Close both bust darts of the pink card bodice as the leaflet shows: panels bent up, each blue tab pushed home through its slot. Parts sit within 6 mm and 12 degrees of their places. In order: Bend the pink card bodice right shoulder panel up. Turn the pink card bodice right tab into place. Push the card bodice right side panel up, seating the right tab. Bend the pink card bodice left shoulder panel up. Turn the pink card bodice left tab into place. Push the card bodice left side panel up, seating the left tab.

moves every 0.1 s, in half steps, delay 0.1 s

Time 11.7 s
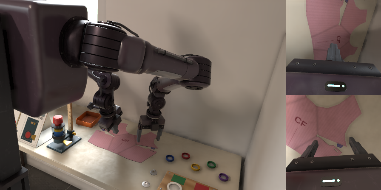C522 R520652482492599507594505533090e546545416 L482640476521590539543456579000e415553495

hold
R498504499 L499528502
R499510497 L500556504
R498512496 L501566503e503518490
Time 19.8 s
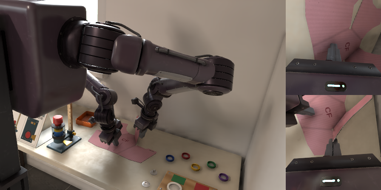C522 R512641474488595529551481584001e555540396 L483658477521589539543455579000e415559492

R500496512515404471500
R497498510511420477500
R496498507507444483500e497480521
R496498502505470491500e496472523
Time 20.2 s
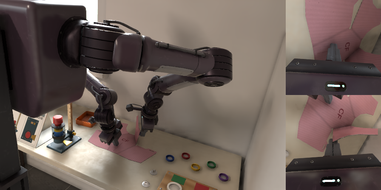C522 R513641476487595529490469595001e554535401 L483658477521589539543455579000e415559492

R497500501502488497500
R498500496499516506500
R498502492493554519500
R497504489489578526500
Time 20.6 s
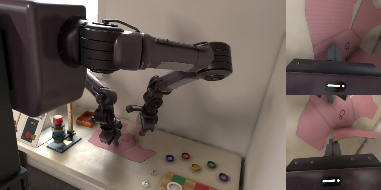C522 R513641476488595530487469594001e554532403 L483658477521589539543455579000e415559492

R494504490488586528500
R495502492491568523500
R496502495496532511500
hold
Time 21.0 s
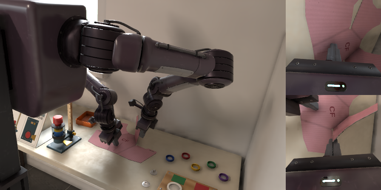C522 R512641474488595529542478588001e554536399 L483658477521589539543455579000e415559492

R497500501
hold
R497500501501500503521
hold
hold
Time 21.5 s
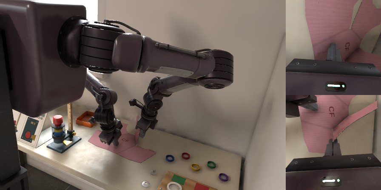C522 R512641474487595529543479588001e555536399 L483658477521589539543455579000e415559492

hold
hold
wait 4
R500500500
hold
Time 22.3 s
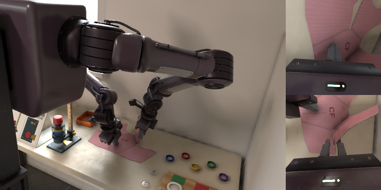C522 R512641474487595529543479588022e555536399 L483658477521589539543455579000e415559492

hold
hold
hold
R512498500497510501540
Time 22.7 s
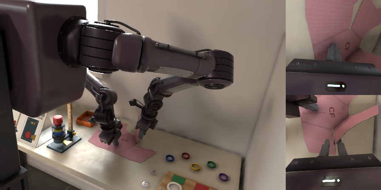C522 R512641474487595530543479588022e555536398 L483658477521589539543455579000e415559492

R523494500495522501540
R531486499491538504540
R534480497487550506540
R532472493484562507540e502484504
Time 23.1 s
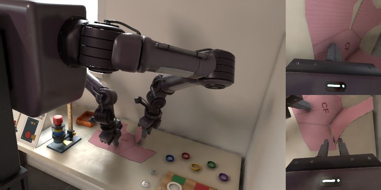C522 R517640474490596528558483580027e555536397 L483658477521589539543455579000e415559492

R526470487482572508531
R498484471481576509500
R473504456481578509500
R462524450481578509500
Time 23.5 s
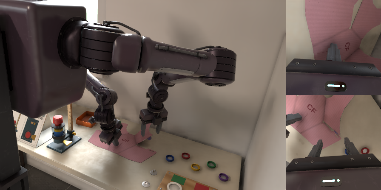C522 R520635468496598517594498534070e555534398 L483658477521589539543455579000e415559492

R465540454481578509500
R471554462479578508500
R480562472479578508500
R486564480481578509500
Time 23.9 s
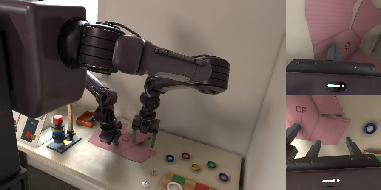C522 R513645459495600504596506474073e553541400 L483658477521589539543455579000e415559492

R489560487483574509500
R494546494490544506500e487524513
R499532497497514501500
R500518500
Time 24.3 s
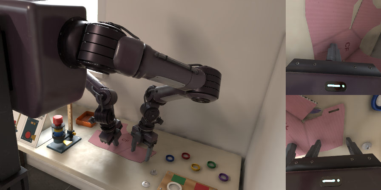C522 R512657457490599497577506436073e550549404 L483658477521589539543455579000e415559492

R498510499
R499504502
hold
hold
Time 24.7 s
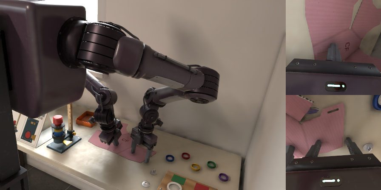C522 R512658457491600497576505436073e549550404 L483658477521589539543455579000e415559492

R491504507503500499500
R487502511506500497500
R483502513509500496500
R486502512509500496500
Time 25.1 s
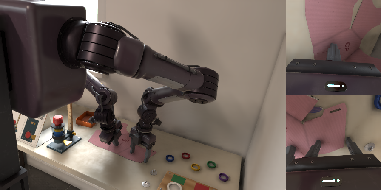C522 R511658457494600499576504435073e549551405 L483658477521589539543455578000e415559492

R488500509511500497500
R491496507512498495500
R491496507513498494500
R491494507513500494500
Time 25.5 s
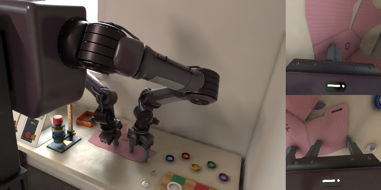C522 R510658458499600506576504436074e549551404 L483658477521589539543455578000e415559492

R491494507515500495500
R491494507514500496500
R491494507513502498500
R491492507514506499500
